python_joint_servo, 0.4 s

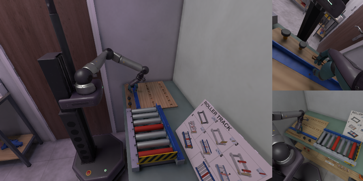R joints -62 81 -64 83 67 101 166, 418 207 55, 0 0 -100, -100 1 0, 17, tips 16 32 124, 23 63 125, 7 65 124, -10 40 65, -21 39 59. Torso joints 736. Base. Camera 325 -833 745, 9 83 -55, 99 -13 -3
arm.servo_j([-1.083, 1.410, -1.116, 1.444, 1.173, 1.771, 2.894])
arm.gripper.move(0.017)
arm.move_thumb(0.016, 0.032, 0.124)
arm.move_index(0.023, 0.063, 0.125)
arm.move_middle(0.007, 0.065, 0.124)
arm.move_ring(-0.010, 0.040, 0.065)
arm.move_little(-0.021, 0.039, 0.059)
torso.move(0.736)
base.move(0.000, 0.000, 0.000)

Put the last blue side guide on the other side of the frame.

arm.servo_j([-1.076, 1.438, -1.090, 1.433, 1.191, 1.738, 2.897])
arm.gripper.move(0.007)
arm.move_thumb(0.015, 0.037, 0.124)
arm.move_index(0.024, 0.056, 0.125)
arm.move_middle(0.006, 0.058, 0.125)
arm.move_ring(-0.010, 0.040, 0.066)
